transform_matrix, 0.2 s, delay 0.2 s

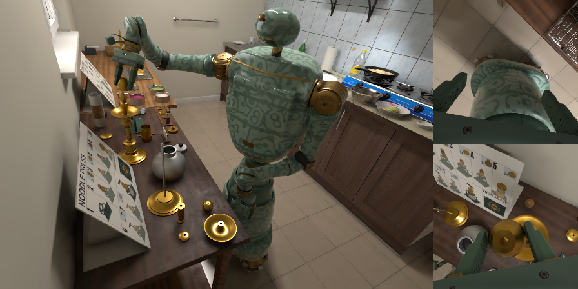R 491 -405 1176, 44 9 -90, 22 -97 1, 54. L 274 79 653, 0 0 -100, 0 -100 0, 110. Base. Camera 959 369 1501, -69 -46 -56, -61 79 9
right matrix: 0.871 0.224 0.437 0.491 0.205 -0.974 0.091 -0.405 0.446 0.010 -0.895 1.176; gripper: 0.054
left matrix: 1.000 0.000 -0.001 0.274 0.000 -1.000 0.001 0.079 -0.001 -0.001 -1.000 0.653; gripper: 0.110
base: 0.000 0.000 0.000

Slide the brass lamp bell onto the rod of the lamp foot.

right matrix: 0.894 0.038 0.446 0.516 0.037 -0.999 0.013 -0.309 0.446 0.005 -0.895 1.178; gripper: 0.042
left matrix: 1.000 0.000 0.000 0.274 0.000 -1.000 0.000 0.079 0.000 0.000 -1.000 0.653
